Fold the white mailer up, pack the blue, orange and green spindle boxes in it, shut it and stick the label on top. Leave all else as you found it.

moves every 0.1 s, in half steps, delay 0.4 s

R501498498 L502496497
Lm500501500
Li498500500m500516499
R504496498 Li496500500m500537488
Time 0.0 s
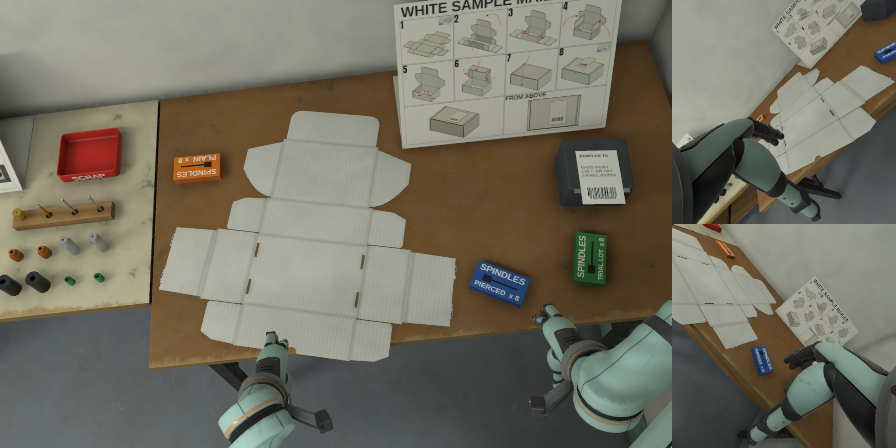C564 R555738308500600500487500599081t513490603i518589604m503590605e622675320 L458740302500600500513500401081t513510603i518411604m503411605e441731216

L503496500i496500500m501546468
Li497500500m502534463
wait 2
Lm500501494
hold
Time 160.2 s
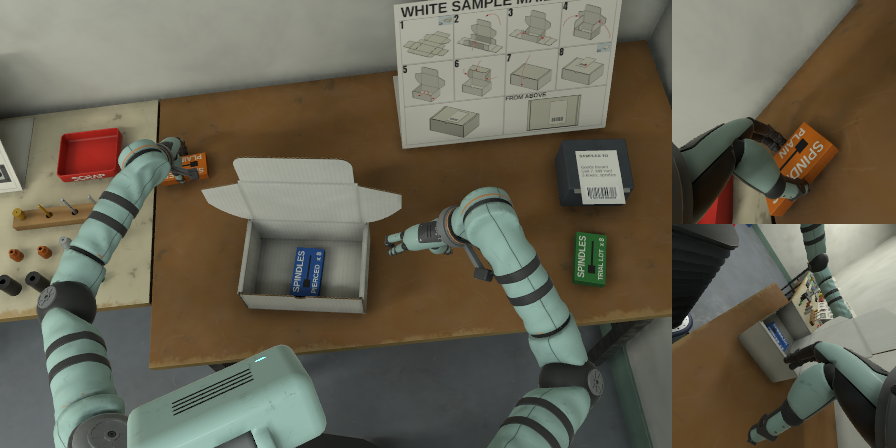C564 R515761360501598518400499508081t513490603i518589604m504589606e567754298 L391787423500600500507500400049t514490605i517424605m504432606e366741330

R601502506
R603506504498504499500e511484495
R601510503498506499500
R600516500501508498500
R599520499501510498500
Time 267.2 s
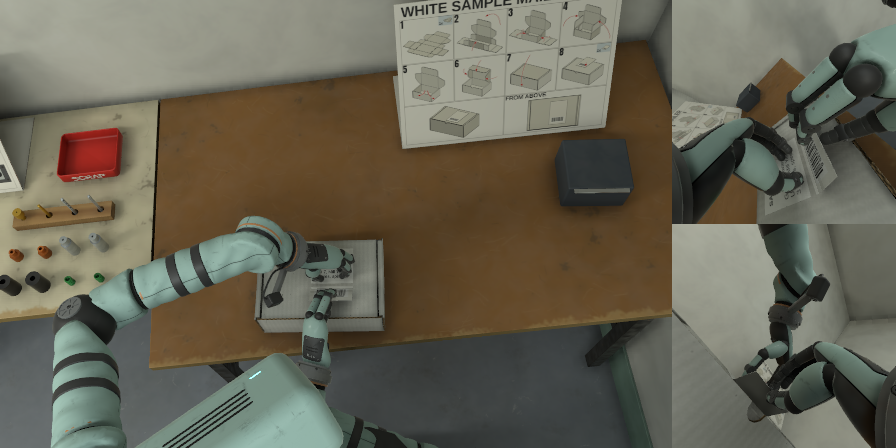C564 R472764338528545585506411545013t513526605i518552605m504552605e527777264 L472768352501600501403501475026t512480604i518441605m503441605e382728320

hold
Li500501500
hold
R506494499
R524472497
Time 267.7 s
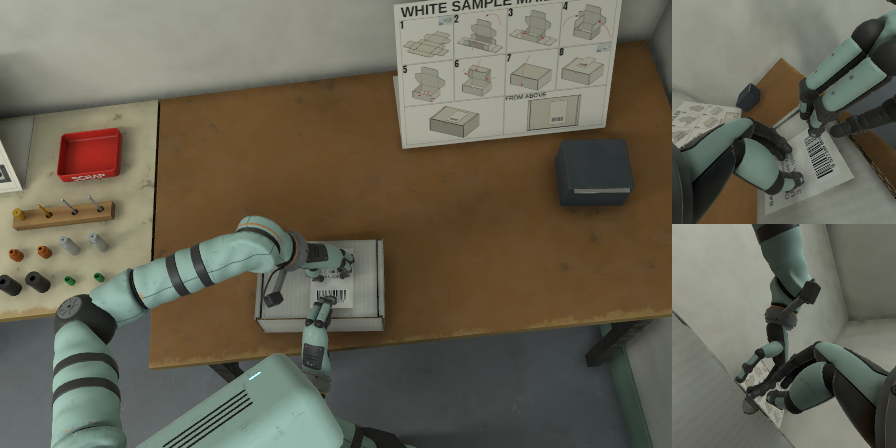C564 R472763335528545585506411545013t513526605i518552605m504552605e528777263 L472768352501600501403501475026t512480605i518441605m503441605e382728320

R547450499498500499500 L500514497t503502501
R569458503 L500494497
R584476506500502497500e573494501 L501474498m500499501
R587482505501502496500e580488501 L501470498t500501500
R587482505501502496500e581482494 L500482490t498499499m500501499
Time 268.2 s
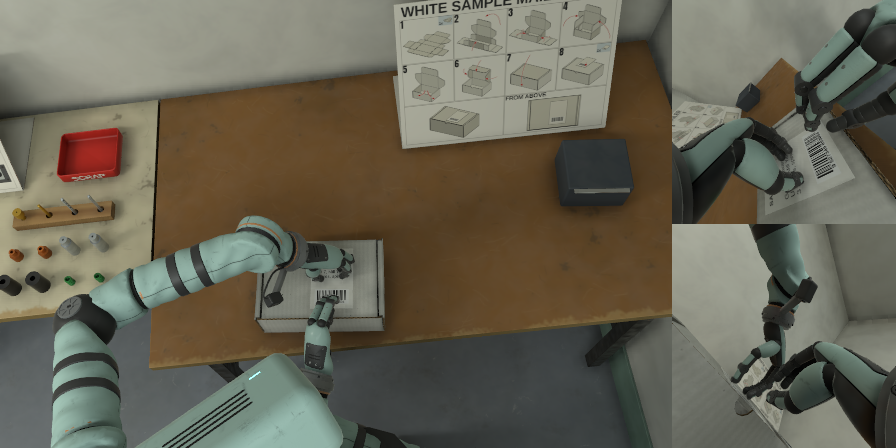C564 R474761335528545585506411545013t513526605i518552605m504552605e530777263 L472768352501600501403501475026t512480605i518442605m503441605e382728320

R587484505499502494500e580478488 L500490458
R587486505499502494500e581474486 L499494433
R587486505501500496500e579468485 L499502450
R580484505501502496500e573466483 L500512480
R548490505 L501518496
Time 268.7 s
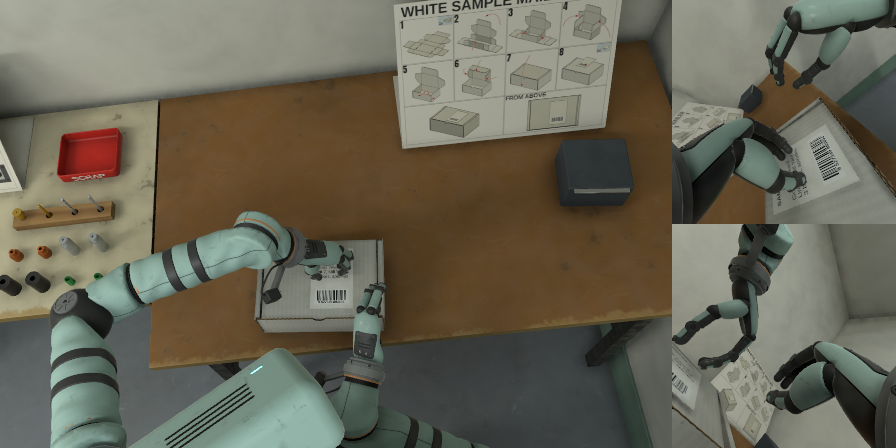C564 R496754337529545584504411546013t513526605i518552605m504552605e549775262 L472765352501600500403501475028t514481605i518442605m503441606e381725320

R514496500 L501520498
L498520499
L497516498
L497512498
L498512499
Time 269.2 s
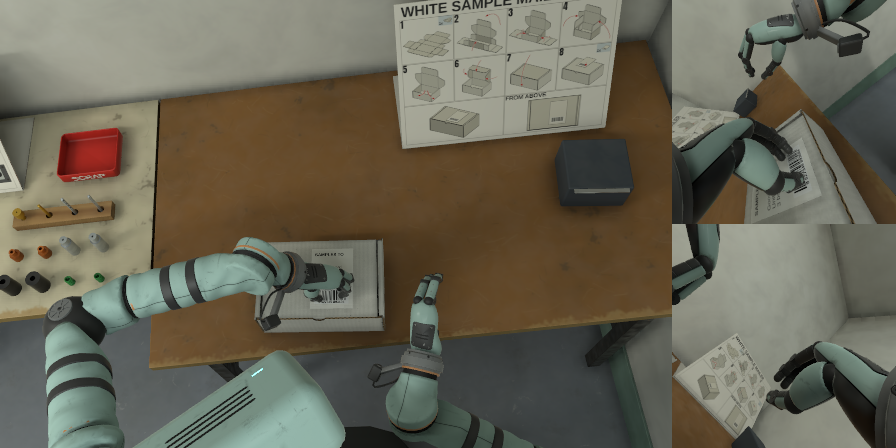C564 R517751339531545584501412547013t513526605i518552605m504552605e569767259 L472767342501600500403501475026t513480604i518442605m503441605e379727318

hold
Li499499500
Lm500499501
R500498500
Lt500501501
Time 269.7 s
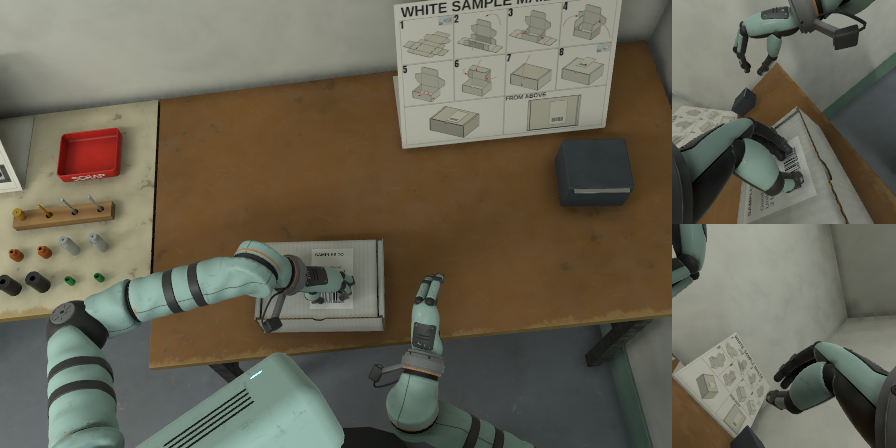C564 R517750339532544584501412547013t513526605i518552605m504552605e568767258 L472769342501600500403502475026t512480604i518442605m503442605e379729318

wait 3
Lt501501501i501500500
R499498502
Lt501502501m500498501
hold
hold
Rt500495500i500506500m500506500 L498484499t501508500i500495500m501492501
Rt500489500i500511500m500511500 L494454498t501515500i500489500m501485501
Rt500484500i500516500m500515500 L470432501t500517499i500485500m500484499
Rt500482500i500517500m500517500 L442428498t499516499i500483500m499485499
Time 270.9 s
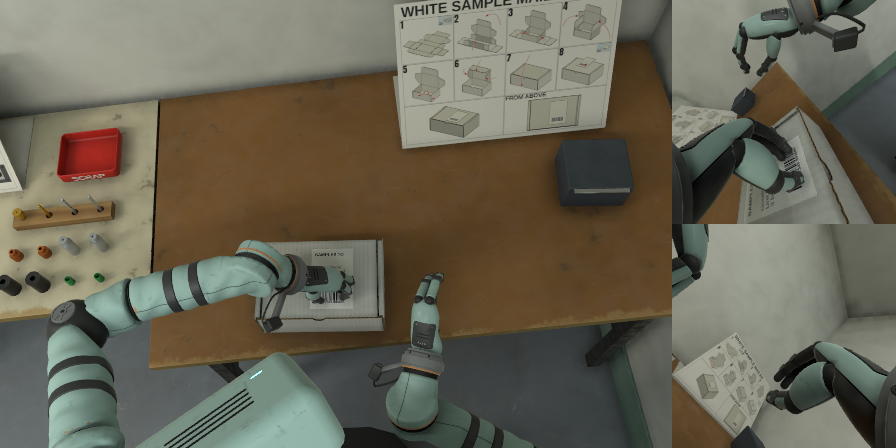C564 R517751339532544584501412547013t513526605i518552605m504552605e568767259 L472769342501600500403501475025t513479605i518441605m503442605e379729318

Rt500482500i500517500m500518500 L418442498e432464468
Rt500487500i500513500m500513500 L401460501
Ri500507500 L393474505t500502500
L392480507
L392484507
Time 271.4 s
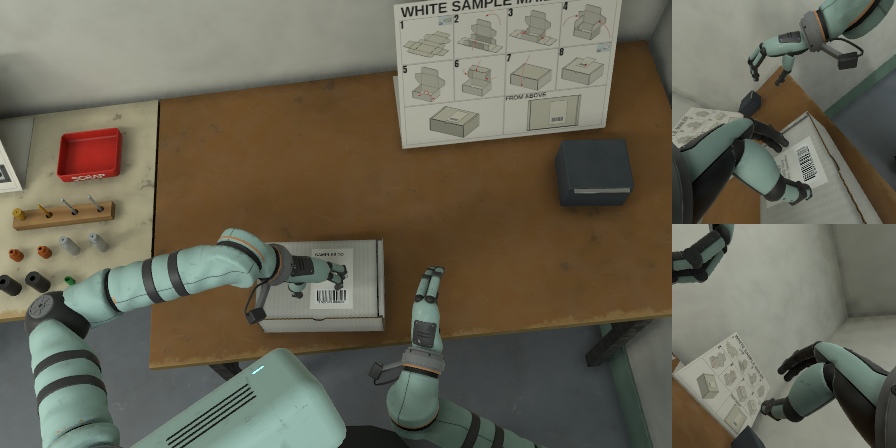C564 R517751340532545584501412547044t513511605i518568605m503568606e568767259 L466757343501600501403501475060t513497604i518425606m504424605e372720318

L391484506
L391482506
L399484504
L437490502
hold
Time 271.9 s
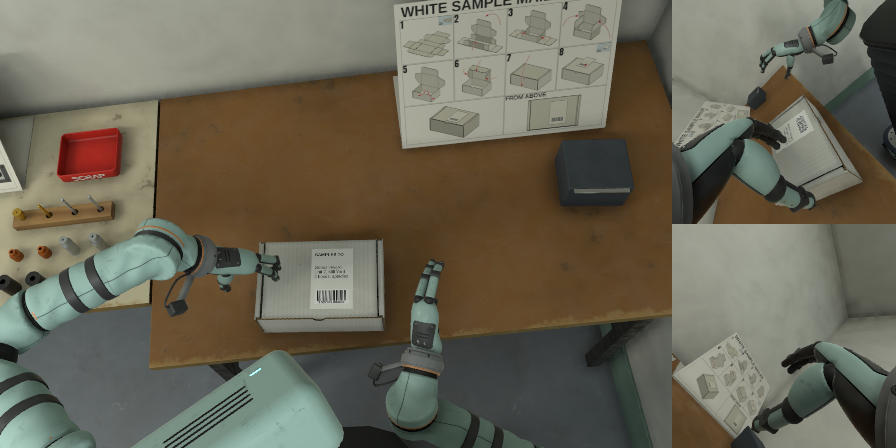C564 R517751340532545584501412547070t513498605i518581605m503581606e568767259 L437750344502600501403502475071t513502604i518419605m503419605e352712302

hold
hold
hold
hold
R501498496
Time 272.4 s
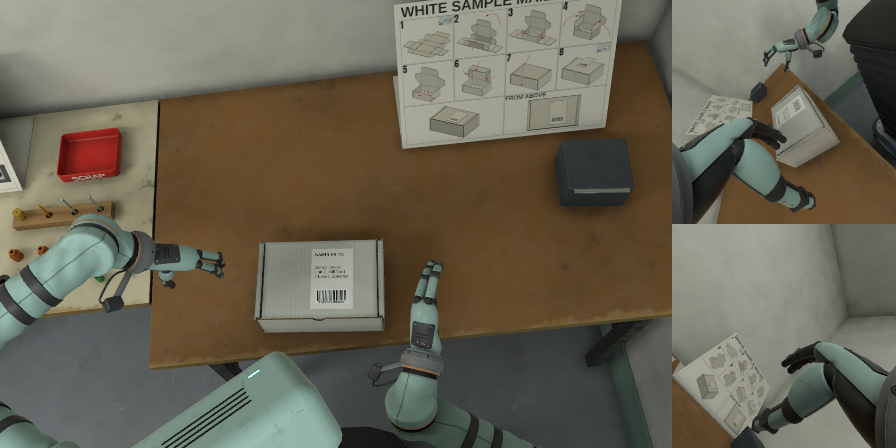C564 R516750339532544584501412547070t513498605i518581605m503581606e568767259 L417747345502600501403502475071t513502604i518419605m503419605e343706289

R502498494 L500498497
hold
hold
hold
hold
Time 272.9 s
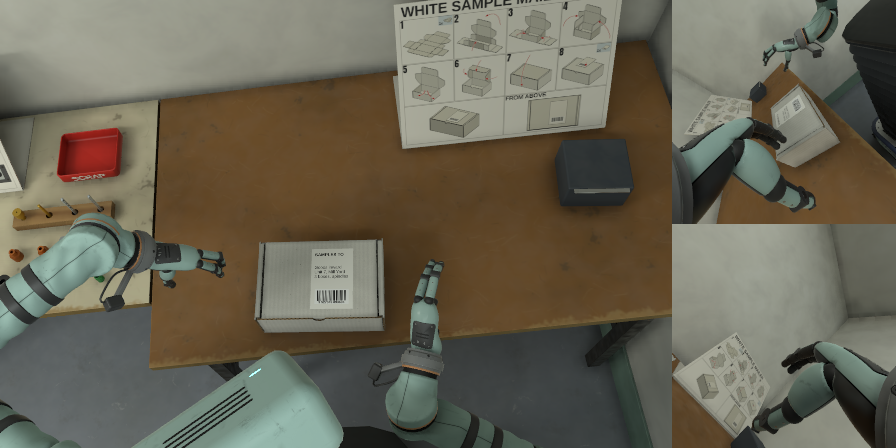C564 R517751339532545584501412547070t513498605i518581605m503581606e568767258 L417747345502600500403502475071t513502604i518419605m503419605e343706289

hold
hold
hold
hold
hold
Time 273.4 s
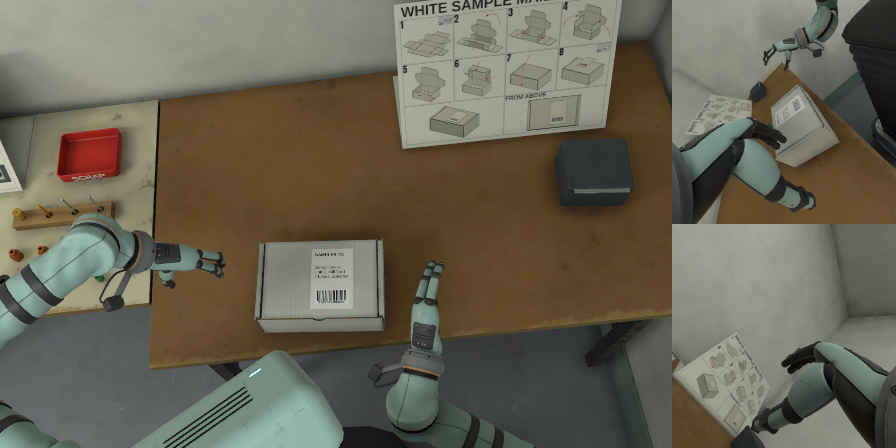C564 R517751339532545584501412547070t513498605i518581605m503581606e568767258 L417747345501600500403502475071t513502604i518419605m503419605e343706289

hold
hold
hold
hold
hold
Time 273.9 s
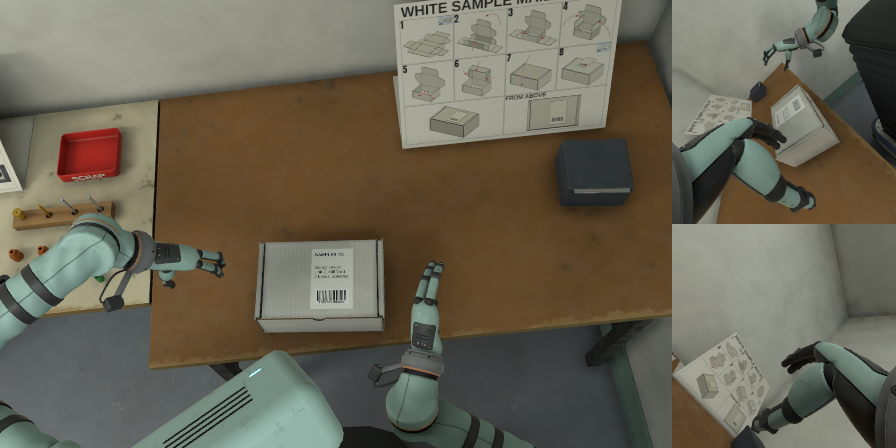C564 R517751339532545584501412547070t513498605i518581605m503581606e568767258 L417747345501600500403502475071t513502604i518419605m503419605e343706289

done
